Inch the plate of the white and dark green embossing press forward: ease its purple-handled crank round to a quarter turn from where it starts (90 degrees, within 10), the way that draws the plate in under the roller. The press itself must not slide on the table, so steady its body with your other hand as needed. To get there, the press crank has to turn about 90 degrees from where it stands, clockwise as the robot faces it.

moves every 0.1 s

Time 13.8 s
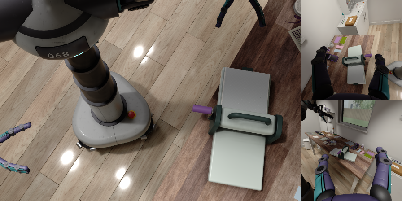C575 R431670271599507512513476404083t500450596i508549597m492549597e351646302 L546667341503550413412542521083t500550596i508451597m492451597e519611344

hold
R500503500 L500503500
R500509500e500509500 L500509500e500509500
R500517500e500518500 L500517500e500518500
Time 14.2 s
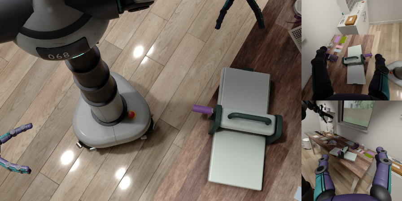C575 R431673271599507512513476404083t500450596i508549597m492549597e351647301 L547671341503550413412542521083t500550596i508451597m492451597e520613344

R500523500e500522500 L500523500e501522500
R500524500e500522499 L500524500e502522501
R500521501e500521500 L500521500e501521500
R500515500e499518501 L500515500e497518499
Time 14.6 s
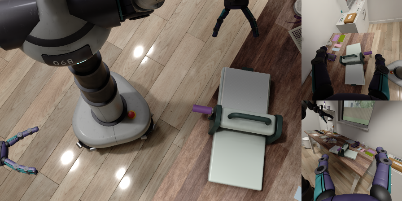C575 R431682271599507512513476404083t500450596i508549597m492549597e351657301 L547680341503550413412542521083t500550596i508451597m492451597e520622344

Re500510502 Le496511499
hold
hold
hold
